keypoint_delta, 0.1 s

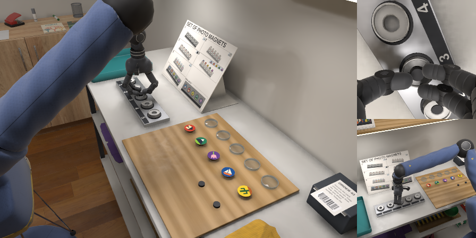R -165 635 1105, 0 100 1, -100 0 7, 9, tips 0 -17 158, 15 17 161, -15 13 159. Base. Camera 672, 0 57 82, 100 0 0

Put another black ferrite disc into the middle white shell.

R500499500505501499496501500t500498500i500502500m500502500 B500500500
